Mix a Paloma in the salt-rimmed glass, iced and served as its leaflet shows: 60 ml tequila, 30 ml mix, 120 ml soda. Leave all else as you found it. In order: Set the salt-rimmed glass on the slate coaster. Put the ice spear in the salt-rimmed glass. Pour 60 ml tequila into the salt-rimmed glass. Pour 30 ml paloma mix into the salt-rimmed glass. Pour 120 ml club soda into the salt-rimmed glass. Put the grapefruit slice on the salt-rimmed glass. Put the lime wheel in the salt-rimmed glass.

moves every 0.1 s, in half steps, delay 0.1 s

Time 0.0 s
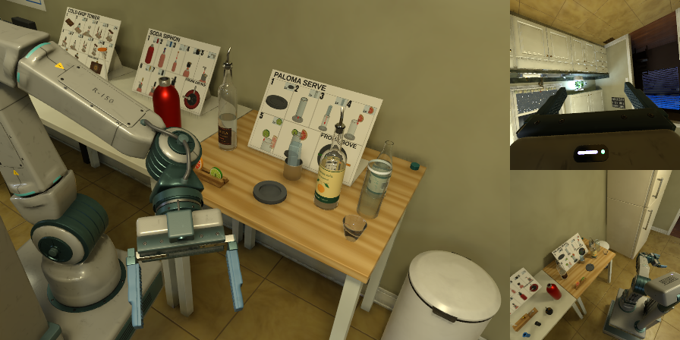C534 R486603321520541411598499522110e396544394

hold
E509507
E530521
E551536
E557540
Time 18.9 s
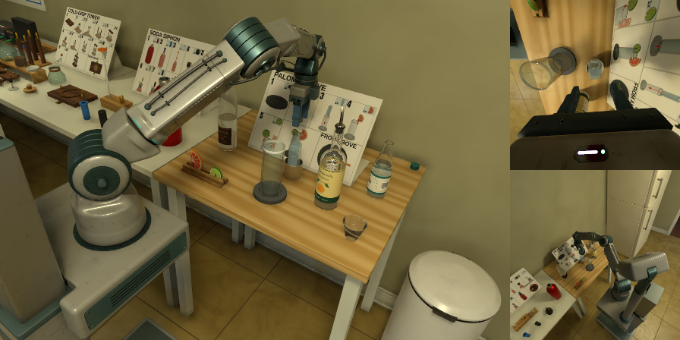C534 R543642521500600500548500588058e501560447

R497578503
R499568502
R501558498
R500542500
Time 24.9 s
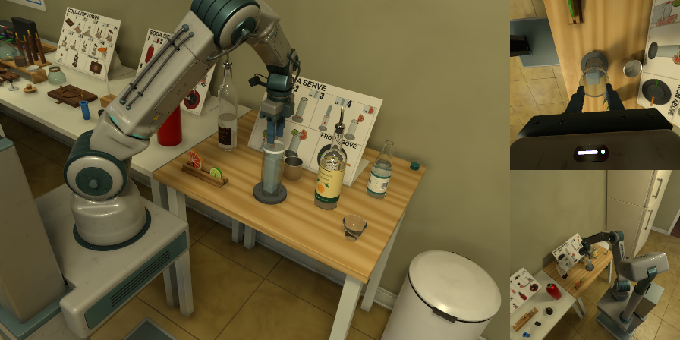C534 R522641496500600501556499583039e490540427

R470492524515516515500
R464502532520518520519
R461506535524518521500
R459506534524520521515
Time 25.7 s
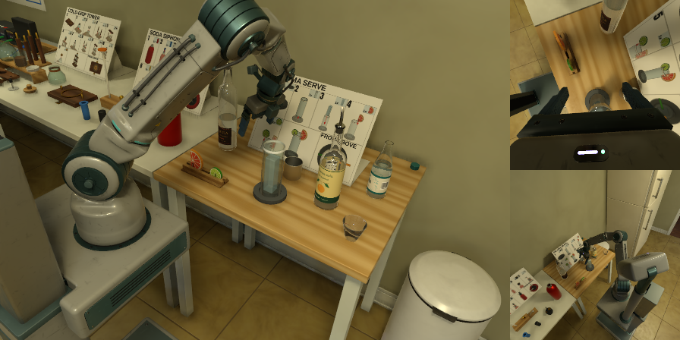C534 R507640510479592533577495564102e494542419

R454504550524524515500
R455506553524524515500
R455508554525524513500
R458508556525526513503
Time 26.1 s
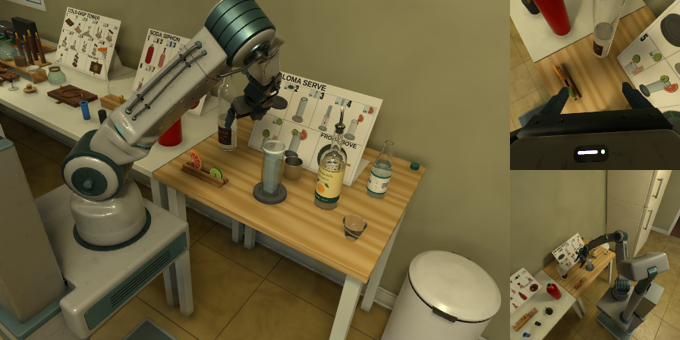C534 R498642521477582552587493548102e496544418

R463508554527526514500
R470510554527524514500
R476510555528522512500
R480512557528522512500
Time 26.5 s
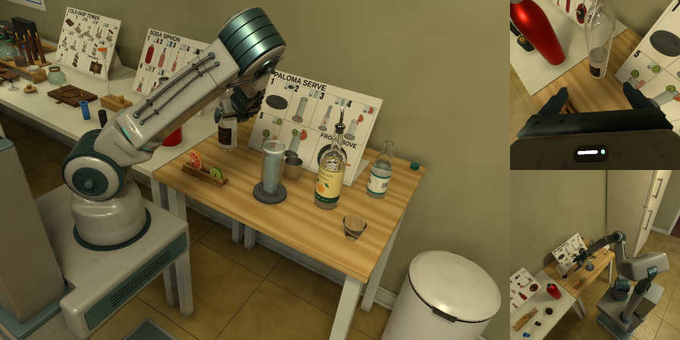C534 R490644533481568571595495530105e502550420

R485514555528520512500
R493512551526520511500
R495510541522516510500
R495508531517510507500e526554511
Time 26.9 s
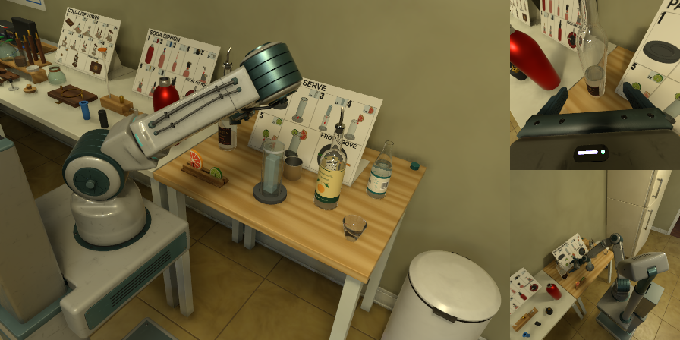C534 R488646545488552584599499515105e511565424

R500504515510506502500e512528507
hold
hold
R493510521
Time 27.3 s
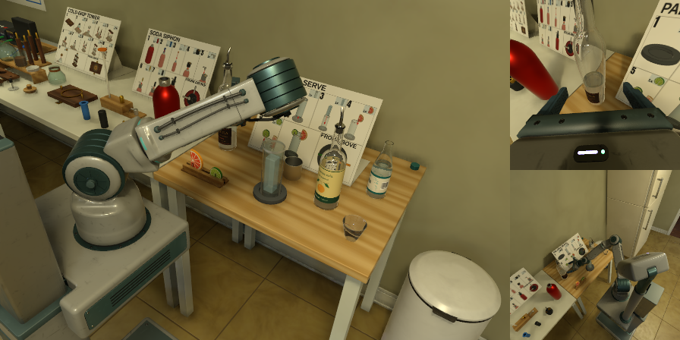C534 R488647548490547588599499511105e514572425

R487522545499500502500
R483534565
R484538572
R487536571
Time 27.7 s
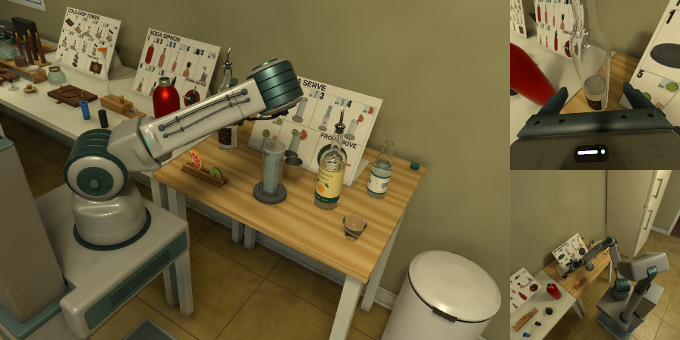C534 R485652558490547588599500511105e514576434

R490534563
R493526545
R498516530
R500506515
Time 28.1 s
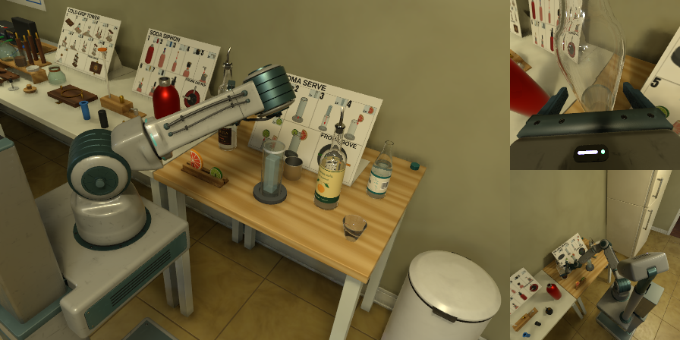C534 R483659570490547588599500511105e512583447

R500502504
hold
hold
R500500500500500500460
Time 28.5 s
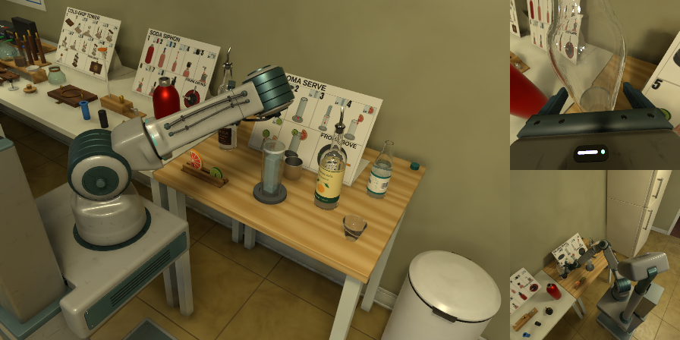C534 R483660571490547588599500511105e512584449

R500500500500500500460
R500500500500500500467
R498500499
hold
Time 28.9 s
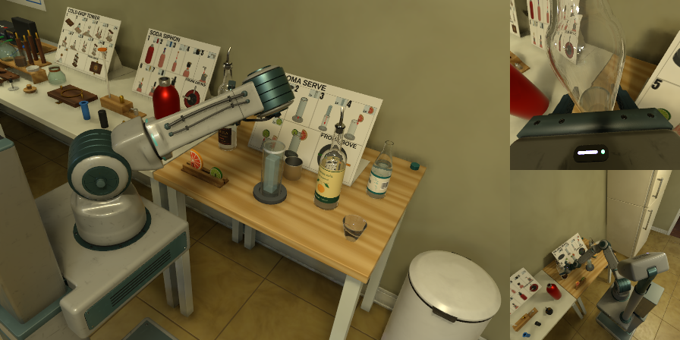C534 R484660571490547588599500511069e512584449

hold
R498496499
R502476494498502499500
R512454488499504497500
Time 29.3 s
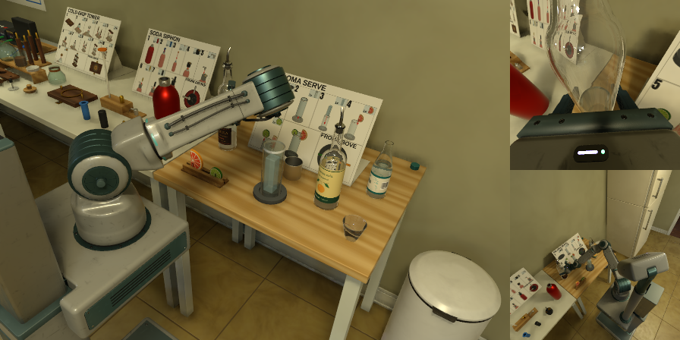C534 R484660571490547588599500511069e512584449

R537438470500512491500
R561440450497522486500
R579444438496528483500e467404461
R583446434497530481500e460410461
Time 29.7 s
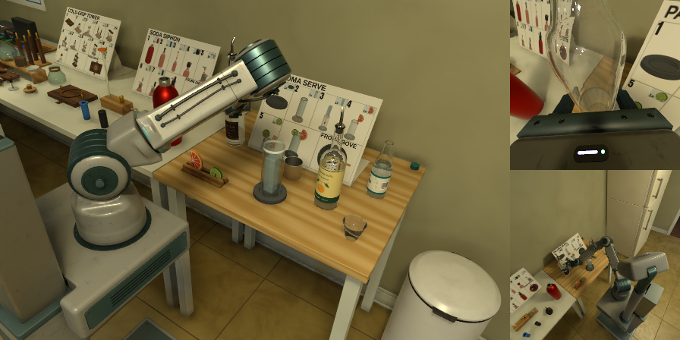C534 R493648563504550587600493500069e508570444

R587446431497530481500e455416463
R585446430496530483500e452420466
R585446430497530481500e449426471
R585446430495530481500e446434474
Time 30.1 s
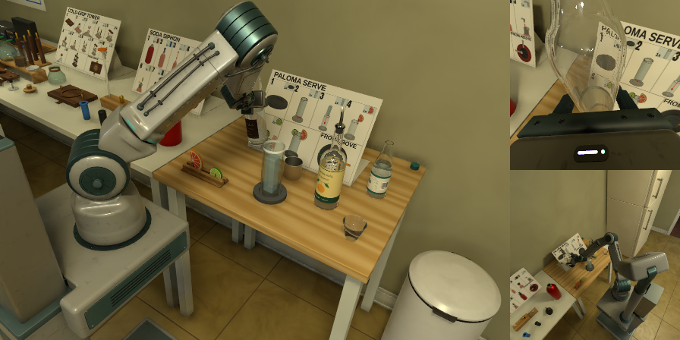C534 R510638549528550582596481479069e499551436

R581446428495532481500e444440478
R577446422495532481500e441444481
R571448417492530477500
R565450411491530476500
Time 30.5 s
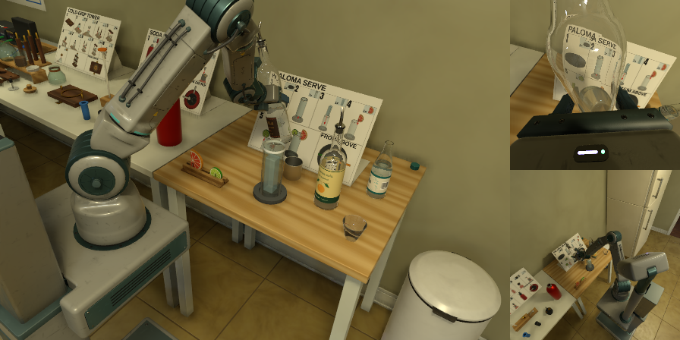C534 R527628533552548570585467459069e487538431

R552454405490530478500
R543458401488530477500
R531464398484528476500
R526470396483526475500
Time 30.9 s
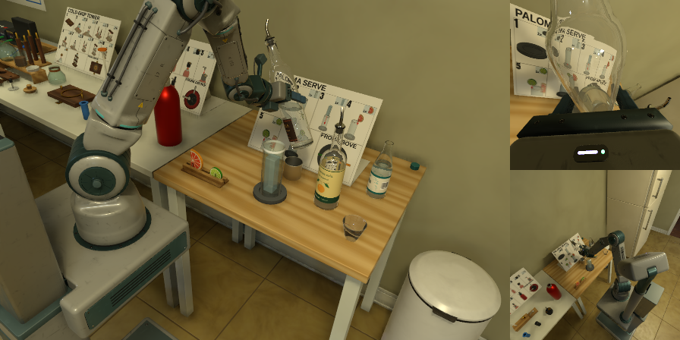C534 R537620512573544553568450446069e474528428

R525482391483524475500
R533496390482522477500
R541518396482514477500
R546538404481508479500
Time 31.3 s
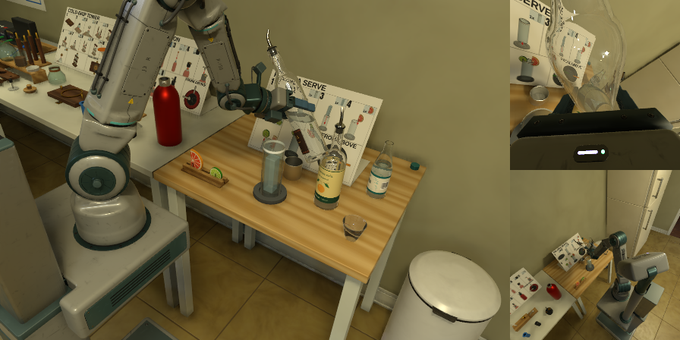C534 R542618490587536534550433445069e467524426

R547558416484502482500
R548566429485498485500
R548572436484496487500
R547572437484496487500
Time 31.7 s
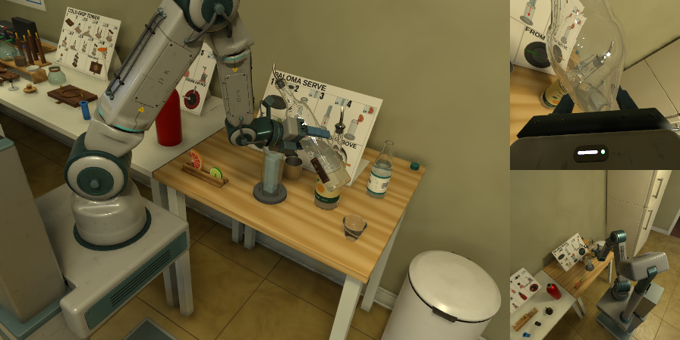C534 R552631473591528531540421453069e481532424

R546572439486494487500
R542568444485494489500
R534556452489496491500
R525538463492498492500
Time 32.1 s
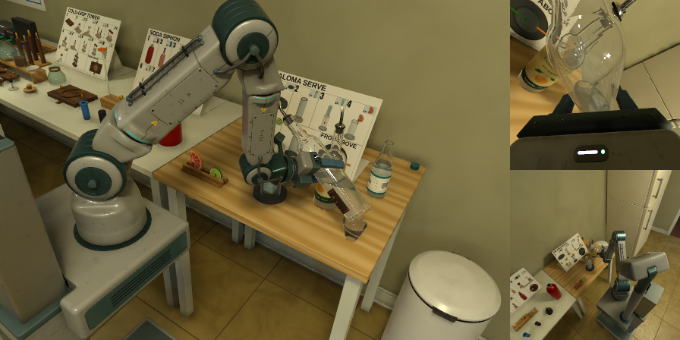C534 R562647461592524532535414464069e498546421

R513518480493500495500
hold
hold
hold
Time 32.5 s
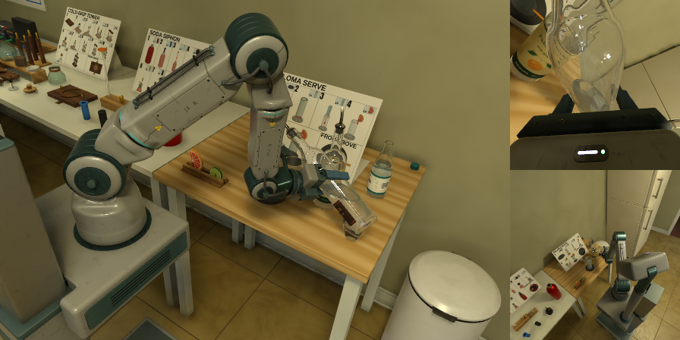C534 R565651457592523532534412466069e503552419

hold
hold
R498494499499500497500
hold
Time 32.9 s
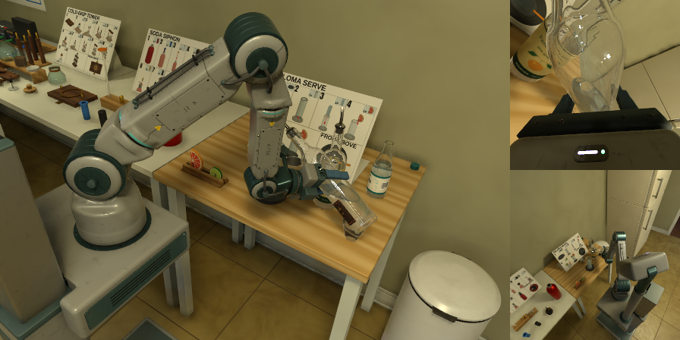C534 R565651457592523532534412466069e503552419

hold
R500496500499500497500
hold
hold
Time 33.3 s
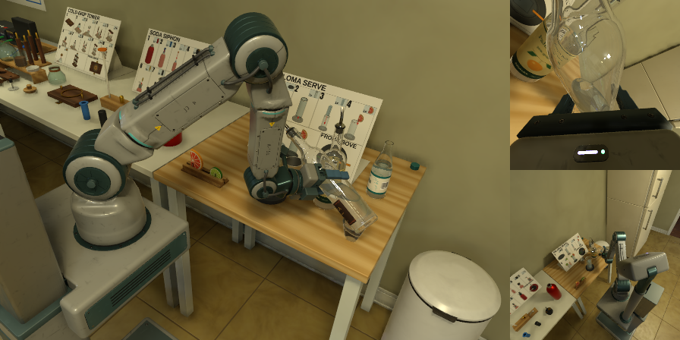C534 R565651457592522532533412466069e503552419

R505510493489500486500
R512522488478500475500
R514520489473500473500
R509498489474500474500
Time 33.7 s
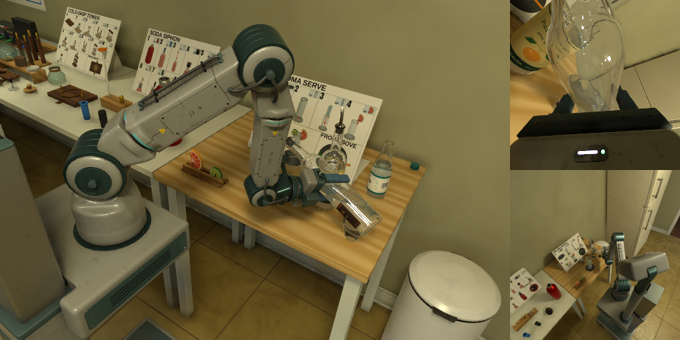C534 R567654456594515530523406476069e507557422

R507470488474500474500
R507452488474500474500
R512436488473500473500
R509428489474502474500
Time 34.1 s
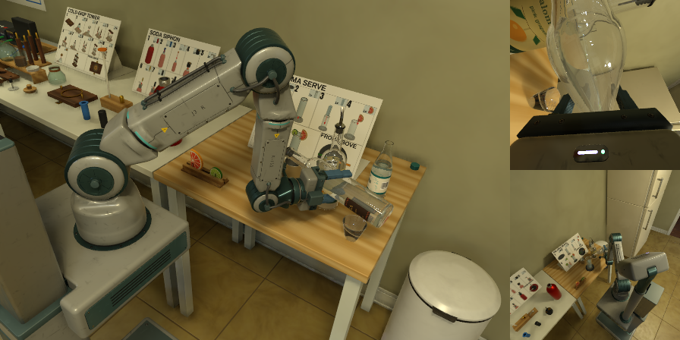C534 R569648453596503529504400495069e507559426

R505424493474502474500
R497424501474500474500
R492424508474500474500
R488426512476500474500
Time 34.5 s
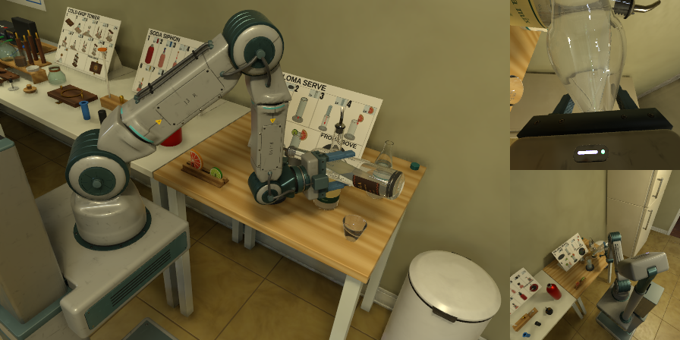C534 R569632453595490529485402515069e502552429

R481428518476500474500
R477432523477500477500
R484456517485500485500
hold
